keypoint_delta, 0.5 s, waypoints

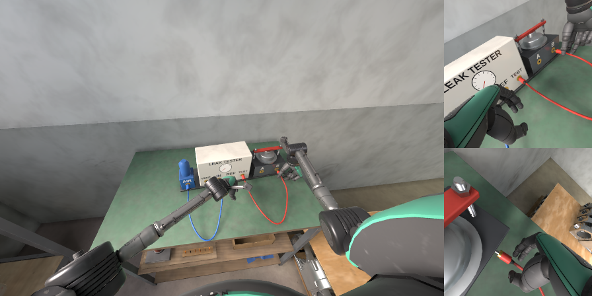R 320 628 494, -42 91 -4, 89 42 20, 26, tips 15 26 124, 23 68 125, 6 67 125, -10 41 65, -22 39 59. L 58 603 377, 26 97 -3, -12 0 -99, 27, tips 15 -26 124, 23 -68 126, 6 -68 125, -10 -40 66, -22 -39 59. Base. Camera 1502, 0 65 76, 100 0 0

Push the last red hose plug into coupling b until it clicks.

R500500501516508502483493495t506514500i498485498m498505500r500499501l501500501 L500500500499500496500500505t500500500i500500500r500500500l500500500 B500500500
